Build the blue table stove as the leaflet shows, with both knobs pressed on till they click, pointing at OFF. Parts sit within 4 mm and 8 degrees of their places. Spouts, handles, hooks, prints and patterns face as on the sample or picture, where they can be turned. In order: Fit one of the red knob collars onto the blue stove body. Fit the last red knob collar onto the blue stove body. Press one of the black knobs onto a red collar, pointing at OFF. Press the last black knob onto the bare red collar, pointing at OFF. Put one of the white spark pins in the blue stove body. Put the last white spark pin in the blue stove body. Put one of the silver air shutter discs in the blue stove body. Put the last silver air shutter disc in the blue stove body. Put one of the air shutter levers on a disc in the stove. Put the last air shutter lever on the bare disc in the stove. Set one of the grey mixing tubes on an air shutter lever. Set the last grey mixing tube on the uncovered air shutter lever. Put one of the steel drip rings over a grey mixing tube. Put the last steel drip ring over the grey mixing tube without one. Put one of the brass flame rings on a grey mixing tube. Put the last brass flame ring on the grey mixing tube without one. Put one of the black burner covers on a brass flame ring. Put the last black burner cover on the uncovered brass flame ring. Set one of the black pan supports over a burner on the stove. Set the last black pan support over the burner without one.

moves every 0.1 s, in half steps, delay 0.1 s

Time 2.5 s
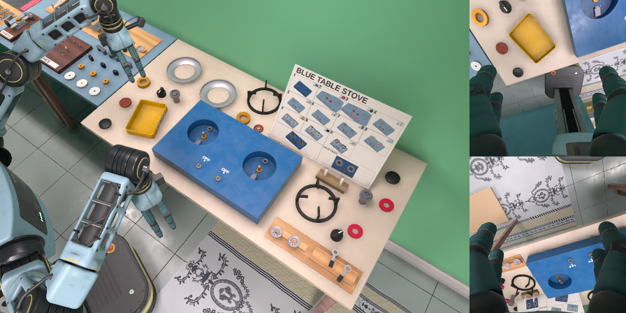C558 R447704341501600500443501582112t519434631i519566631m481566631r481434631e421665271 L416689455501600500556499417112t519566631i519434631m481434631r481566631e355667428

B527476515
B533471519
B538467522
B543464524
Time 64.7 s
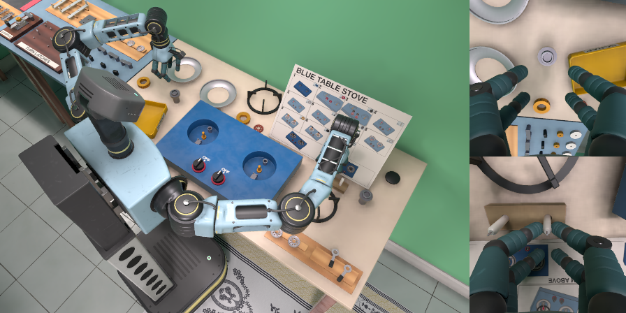C558 R576764404500600500419500559008t519488632i519511632m481510631r481490631e536715338 L434737493500600500452499412045t519531631i519470631m481470631r481530631e361697485

Ri500499499m500495500r500505500
Rt500502499i500496498m500499499r500501499
Rt500506498i500491497m500495497r500505497
Rt500509497i500487495m500491495r500510495
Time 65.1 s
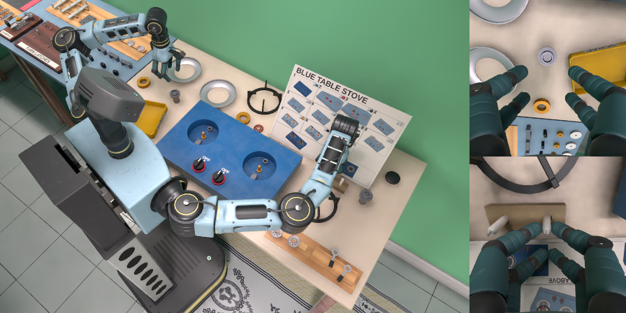C558 R576764404500600500419500559008t519487631i519511631m481507631r481493631e536715338 L434737493500600500452499412045t519531631i519470631m481470631r481530631e361697485

R501498498t500509496i500486494m500489494r500512494
R501476498r500511495
R499450498i500486494e502472512
R494418500t500508497 Le491500497
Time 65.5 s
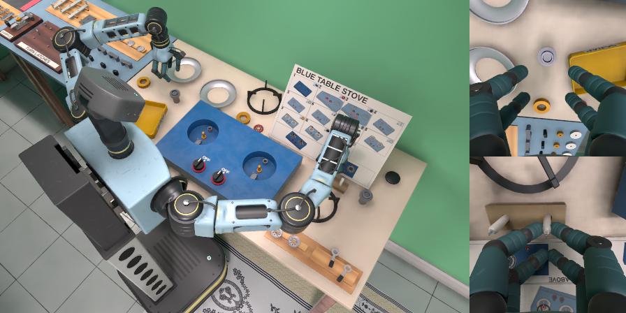C558 R576762404500600500419500559005t519489630i519510631m481506630r481494630e536714338 L434737493500600500452499412045t519531631i519470631m481470631r481530631e361697485

R481400506500502500500t500507498i500488495m500492497r500508496
R451408519500510500500t500504499i500492497m500496499r500504498
R422428532500518500500t500505498i500491496m500494498r500506497
R400450543500526500500t500506498i500489496m500492497r500507497
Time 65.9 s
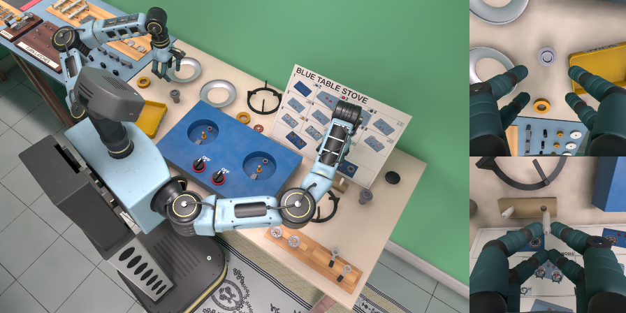C558 R571746407500600500421500562006t519488631i519510631m481506630r481494630e536708339 L434737493500600500452500412045t519531631i519470631m481470631r481530631e361697485

R389462546500530500500t500507497i500488495m500491496r500509496
R385470547500534500500t500508497i500487494m500490495r500510495
R381476548501536502500t500509497i500486494m500490495e496480541
R381480550501538502500e492466550
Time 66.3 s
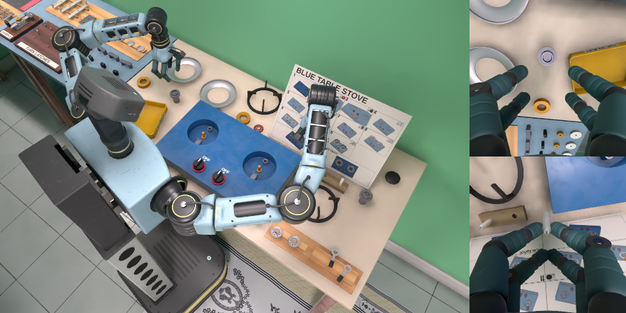C558 R552739415502600500434501575005t519488631i519509631m481506630r481494630e536706342 L434737493500600500452499412045t519531631i519470631m481470631r481530631e361697485

R381482550501540502500e490468557
R381482548501542502500e487466560
R381482548501542504500e482458566
R379484549501542504500
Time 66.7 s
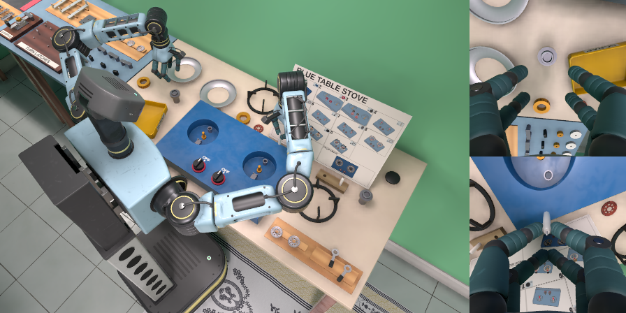C558 R531735424502600500453501588005t519489631i519510631m481506630r481494630e534700349 L434737493500600500452499412045t519531631i519470631m481470631r481530631e361697485

R380484551501542502500
R380484551501542502500
R379482549501540502500
R381484548501538502500
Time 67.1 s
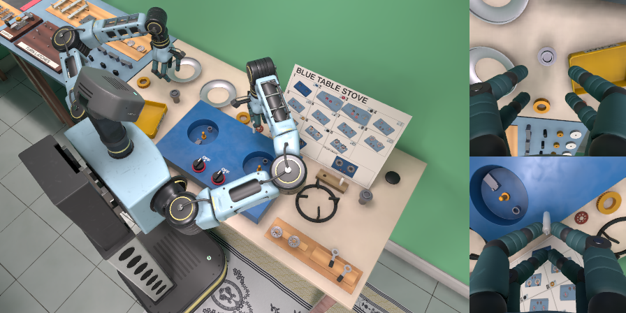C558 R513732432501600499474501597005t519489631i519510631m481506630r481494630e531696358 L434737493500600500452499412045t519531631i519470631m481470631r481530631e361697485

R381486548501538502500e446470591
R381490548502536501500
R383496548502532501500
R392518543502526501500
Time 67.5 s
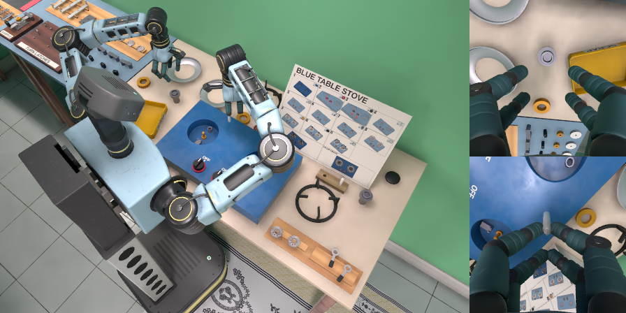C558 R490729442501600499499501600005t519489631i519510631m481506630r481494630e522691375 L434737493500600500452499412045t519531631i519470631m481470631r481530631e361696485

R410542535502520501500
R444578521
R473602508e484538532
R494604500e494540521
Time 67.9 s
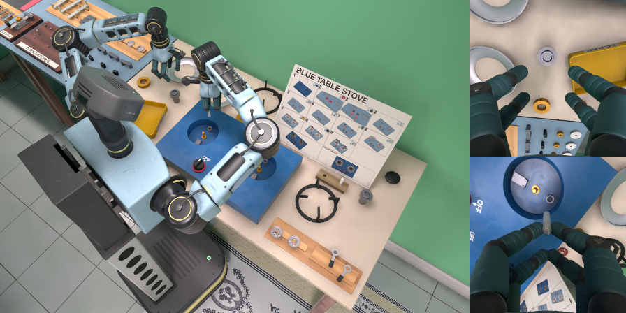C558 R476737448501600499510501599005t519489631i519510631m481506630r481494630e517695382 L434737493500600500452499412045t519531631i519470631m481470631r481530631e361696485

R499586496501500502500
R501552496
hold
Rt500505498i500489495m500494497r500507497
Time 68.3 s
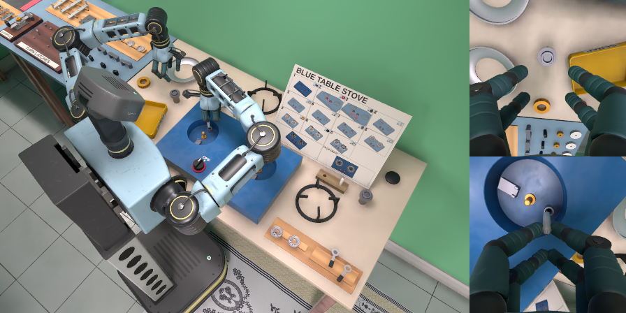C558 R475750448500600499510501599005t519489631i519510631m481506630r481494630e518699382 L434737493500600500452499412045t519531631i519470631m481470631r481530631e361697485

Rt500503499i500493497m500497499r500503499
hold
hold
hold
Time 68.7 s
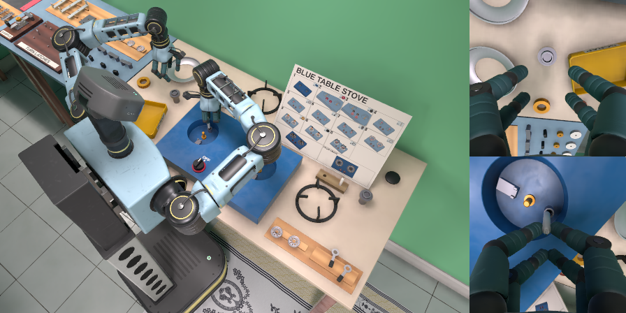C558 R475751448500600499510501599006t519488631i519510631m481507630r481494630e518699382 L434737493500600500452499412045t519531631i519470631m481470631r481530631e361697485

R502506499
R503512503
R502518501
R502520499
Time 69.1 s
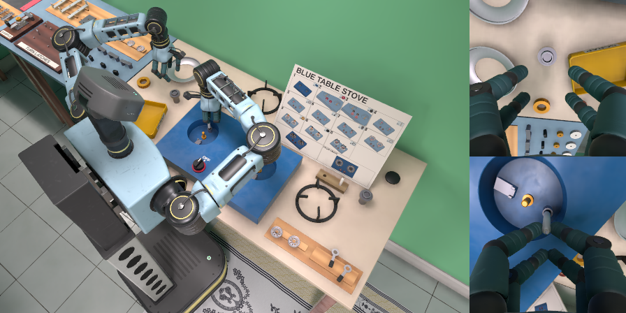C558 R476752449500600499510501599006t519488631i519510631m481507630r481494630e518700383 L434737493500600500452499412045t519531631i519470631m481470631r481530631e361697485

R501520496
R501520496
R501520496502500499500
R501520498
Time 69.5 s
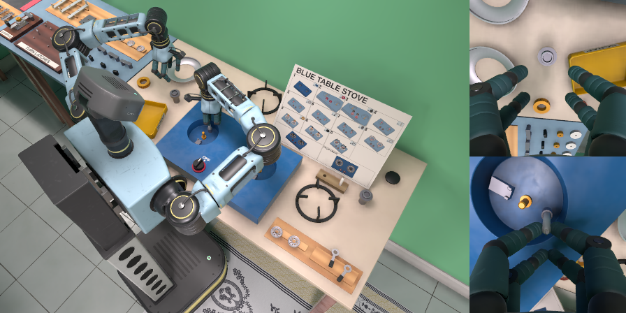C558 R476755449500600500510500599006t519488631i519510631m481507630r481494630e518702383 L434737493500600500452499412045t519531631i519470631m481470631r481530631e361697485

hold
hold
R499502496
hold
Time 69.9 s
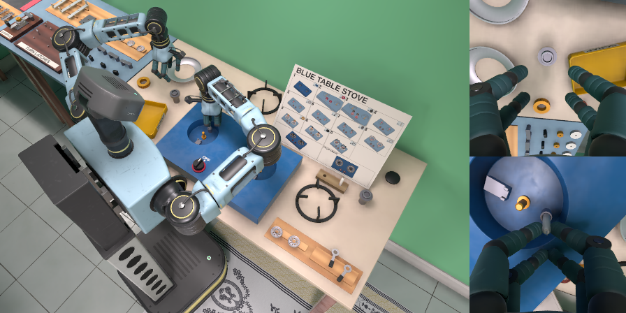C558 R476757449500600500510500599006t519488631i519510631m481507630r481494630e518702383 L434737493500600500452499412045t519531631i519470631m481470631r481530631e361697485

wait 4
R501500496
hold
hold
R501504496t500502499i500496498m500498499r500502499
R501506496t500499500i500500501m500499500r500499500
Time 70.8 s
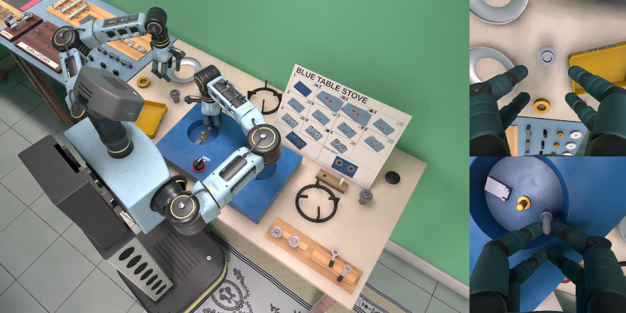C558 R476757449500600500510500599006t519488631i519510631m481507630r481494630e518702383 L434737493500600500452499412045t519531631i519470631m481470631r481530631e361697485

Rt500498500i500502500m500502500r500498500
R505500494t500496500i500504500m500505500r500496500
R517486489t500490500i500512499m500513500r500488500
R535472479t500486499i500515499m500517500r500483500
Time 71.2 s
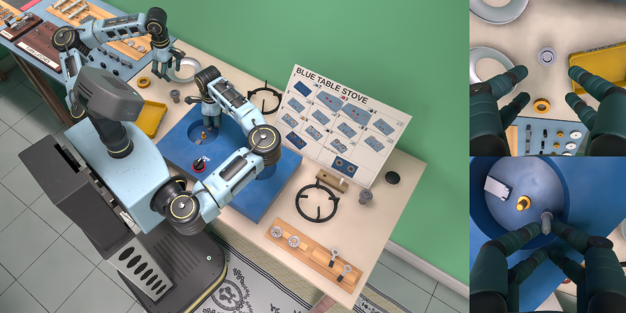C558 R477757449500600500510500599015t519483631i519514632m481511631r481489631e519702382 L434737493500600500452499412045t519531631i519470631m481470631r481530631e361697485

R566470461t500491499m500515500
R595478447t500496500e538488445
R613486439i500503500e542490431
R621492437
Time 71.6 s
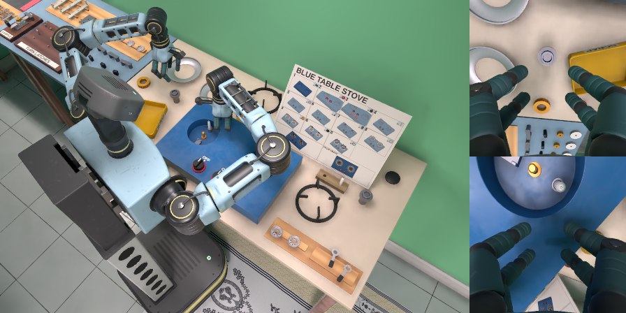C558 R488753443500600500510500599036t519474631i519526631m481525631r481476631e524701375 L434737493500600499452499412045t519531631i519470631m481470631r481530631e361697485

R621496437
R620498435498500501500
R622500434
R622500434
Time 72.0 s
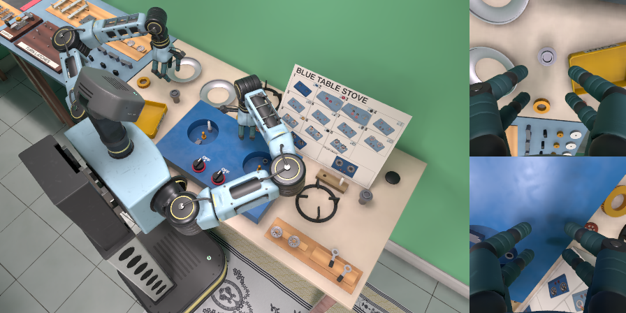C558 R512751431499600500510500599036t519474631i519526631m481526631r481475631e533702355 L434737493500600499452499412045t519531631i519470631m481470631r481530631e361697485

R622500434e513500438
R620500435
R620500435
R620502435
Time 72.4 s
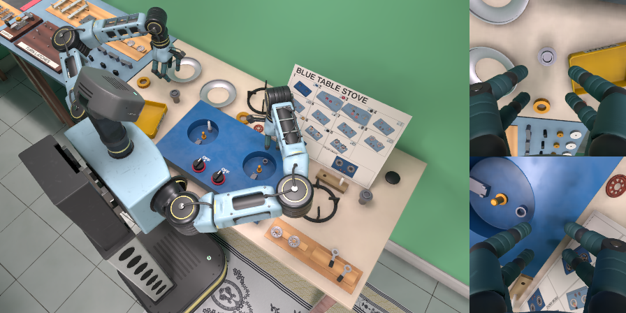C558 R533751420499600500510500599036t519474631i519526631m481526631r481475631e536703342 L434737493500600500452499412045t519531631i519470631m481470631r481530631e361697485

R621502437
R623502436
R623502436e499494482
R620502435
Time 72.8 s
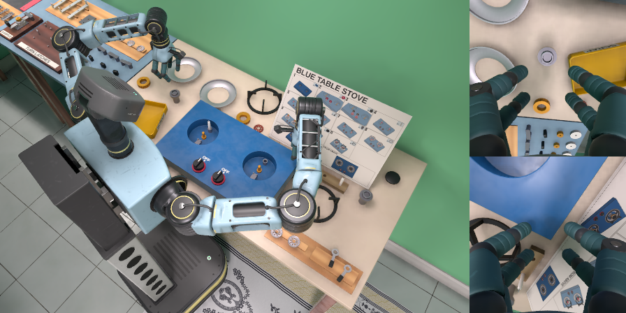C558 R554751409499600500510500599036t519474631i519526631m481526631r481475631e536704334 L434737493500600500452499412045t519531631i519470631m481470631r481530631e361697485

R620502435
R621502437
R619506437
R616510440
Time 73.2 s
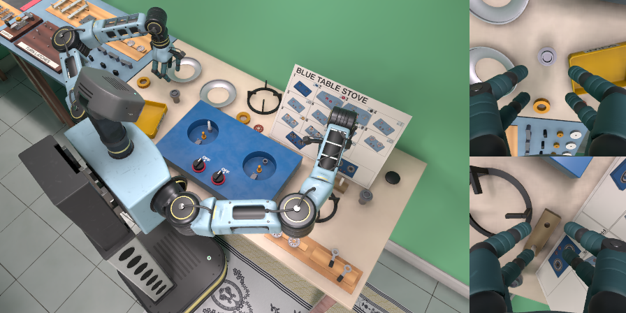C558 R572751400499600500510500599036t519474631i519526631m481526631r481475631e536704332 L434737493500600500452500412045t519531631i519470631m481470631r481530631e361697485

R597518448
R576522461
R545518476
hold
